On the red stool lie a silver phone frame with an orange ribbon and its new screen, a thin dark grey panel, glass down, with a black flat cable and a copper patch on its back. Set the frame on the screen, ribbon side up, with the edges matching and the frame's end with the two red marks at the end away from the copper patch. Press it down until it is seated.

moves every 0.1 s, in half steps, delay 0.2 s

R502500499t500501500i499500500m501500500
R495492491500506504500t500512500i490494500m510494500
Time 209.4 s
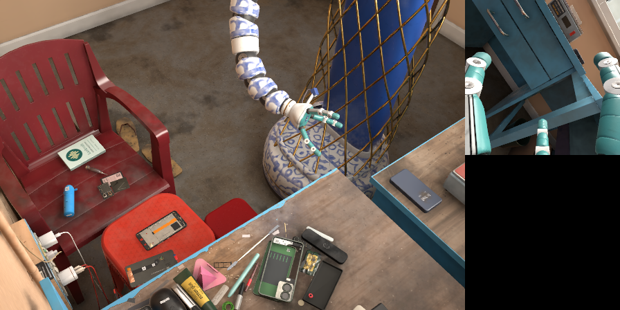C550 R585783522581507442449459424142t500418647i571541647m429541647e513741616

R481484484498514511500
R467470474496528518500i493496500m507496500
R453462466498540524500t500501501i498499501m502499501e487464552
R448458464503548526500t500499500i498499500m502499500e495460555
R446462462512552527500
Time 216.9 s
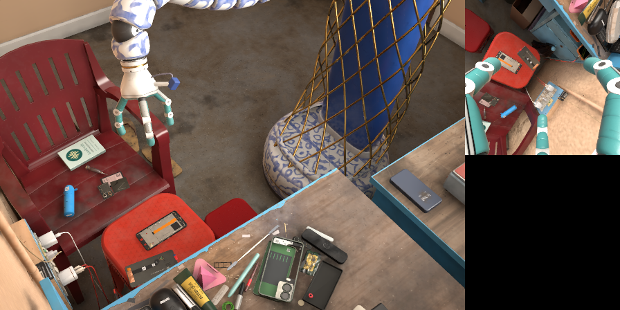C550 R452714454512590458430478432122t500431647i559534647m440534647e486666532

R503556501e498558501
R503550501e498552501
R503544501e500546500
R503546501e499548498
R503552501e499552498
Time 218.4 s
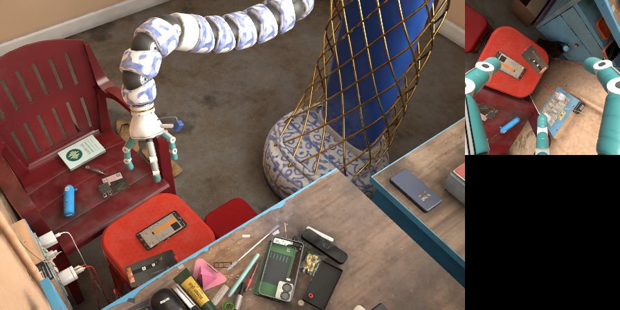C550 R452748454513590458430478432122t500431647i559534647m440534647e486698532

R503552501e500554500
R503552501e500554500
R503552501e500552500
R502546499e500548500
R502548499e499550498
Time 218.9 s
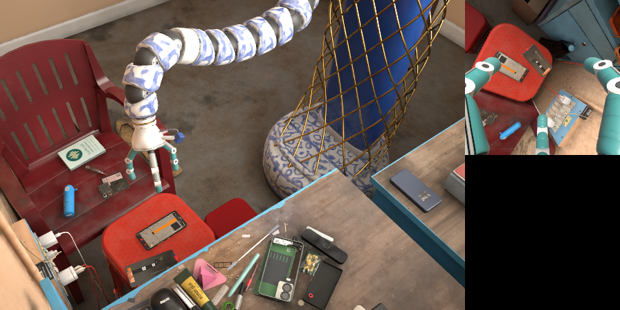C550 R452760454513590458430478432122t500431647i559534647m440534647e486712532

R502552499e499554498
R501554502e500556500
R501556502e500558500
R503556501e500558500
R502554499e500556500
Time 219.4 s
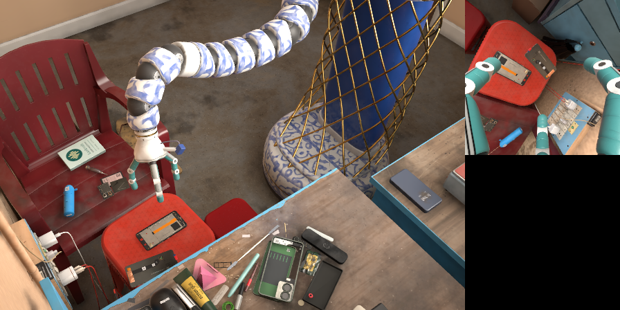C550 R452771454513590458430478432122t500431647i559534647m440534647e486721532

R502548499e499552498
R500540500e499546498
R503534501
R503526501e500528500
R503518501
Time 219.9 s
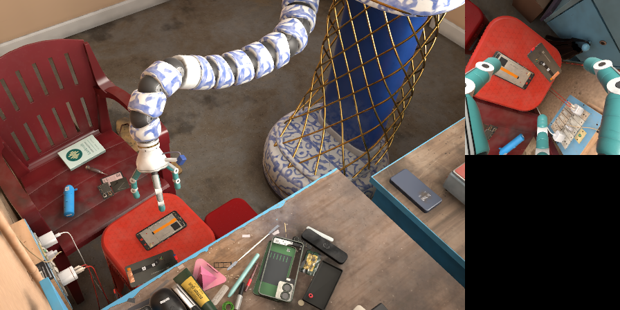C550 R452782454513590458430478432122t500431647i559534647m440534647e486734532

hold
hold
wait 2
R502502499e499504498
R502510499e499512498
R500522500e499526498
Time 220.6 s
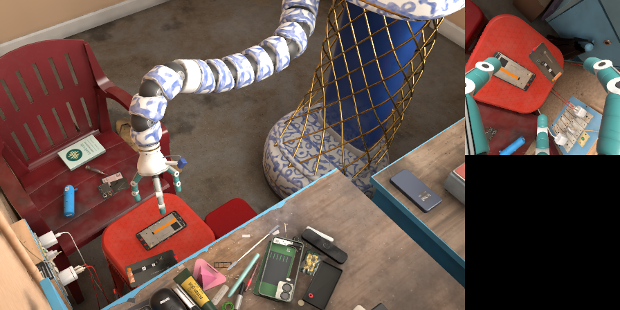C550 R452784454513590458430478432122t500431647i559534647m440534647e486736532

R500538500e500540500
R501552502e500554500
R503564501e500564500
R503570501e499570503
R502568499e498566501
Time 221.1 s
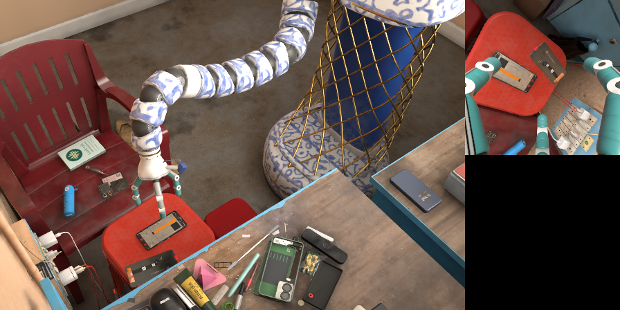C550 R452792454513590458430478432122t500431647i559534647m440534647e486745532

R502558499e498558501
R502546499e500548500
R502546499e500550500
R503552501e500554500
R501552502e500552500
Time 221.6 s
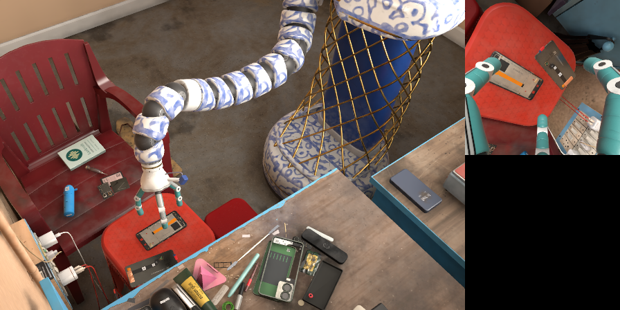C550 R452805454513590458430478432122t500431647i559534647m440534647e486757532

R501550502e500552500
R500548500e499552498
R502552499e499554498
R502552499e500552500
R502546499e500548500
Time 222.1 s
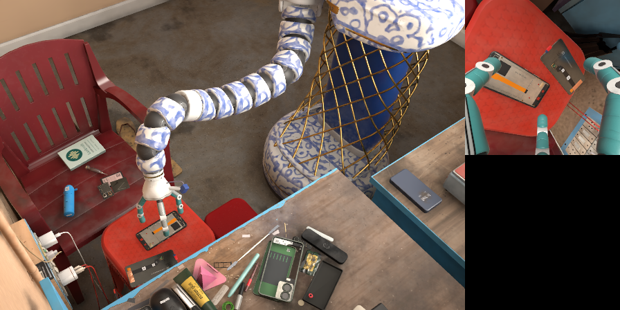C550 R452816454512590458430478432122t500431647i559534647m440534647e486769532

R500534500e499540498
R501520502
hold
hold
hold
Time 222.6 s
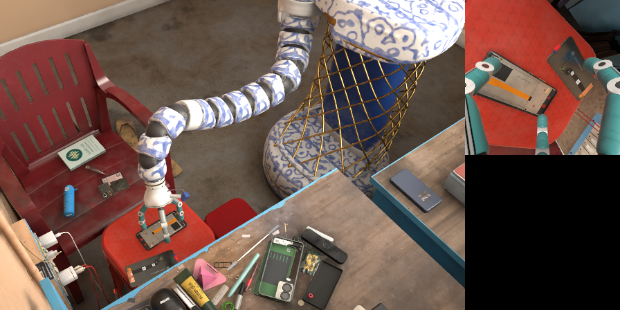C550 R452824454513590458430478432122t500431647i559534647m440534647e486776532

R500506500
R497512499
R496518500
R493522498
R494524500
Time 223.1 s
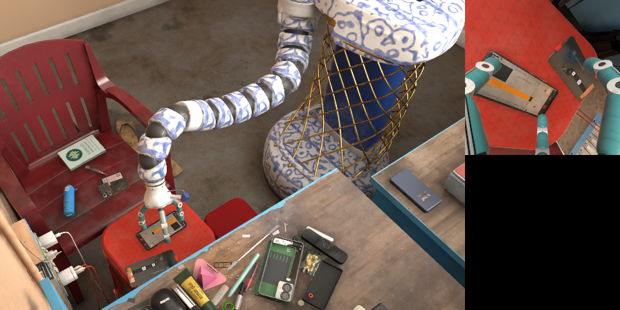C550 R452825454513590458430478432122t500431647i559534647m440534647e486776532

R494524500
R498520501
R498518501
R500514500
R500510500
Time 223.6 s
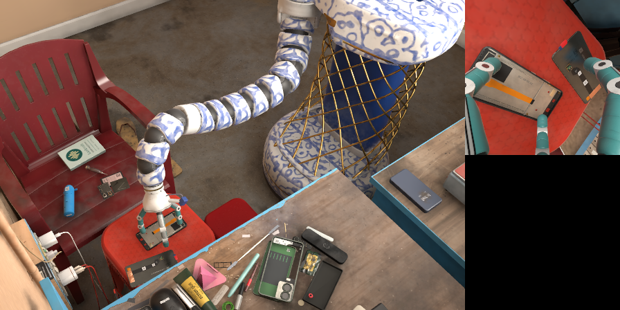C550 R451830454513590458430478432122t500431647i559534647m440534647e485779532

hold
hold
hold
hold
R500500500
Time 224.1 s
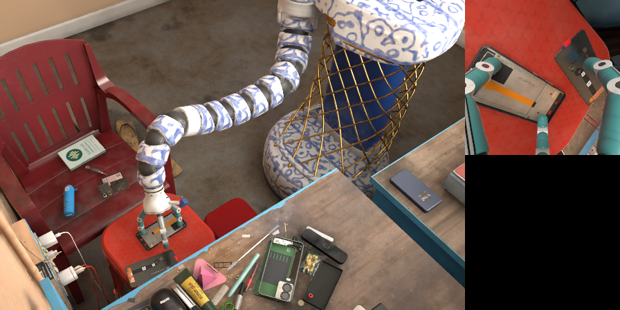C550 R450832454512590458430478432121t500431647i559534647m441535647e485781532

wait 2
R503500503497508499500
R507498506497518497500m499500499
R512500510497534497500m499499499
R516500513497546499500
R517502517496554500500
R518500519496558500500m499500500e567524537
